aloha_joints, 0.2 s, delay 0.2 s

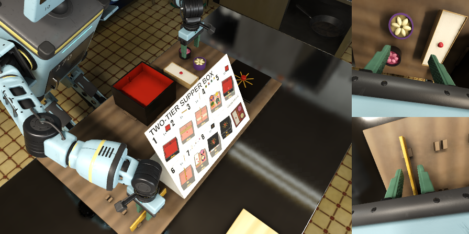R joints 126 28 -111 45 -83 84 116, 677 -373 48, -3 -17 -98, -98 18 0, 29. L joints 134 57 -98 108 -83 91 -140, 492 299 117, -1 1 -100, -18 -98 -1, 76. Torso joints 348. Base. Camera 916 -600 1000, -28 51 -81, 88 48 0
[2.331, 0.998, -1.708, 1.888, -1.445, 1.586, -2.440, 0.69, 2.201, 0.491, -1.934, 0.779, -1.447, 1.475, 2.023, 0.26, 0.348, 0.000, 0.000, 0.000]

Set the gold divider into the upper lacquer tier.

[2.331, 0.998, -1.708, 1.888, -1.445, 1.586, -2.440, 0.69, 2.184, 0.495, -1.934, 0.780, -1.452, 1.456, 2.023, 0.26, 0.348, 0.000, 0.000, 0.000]
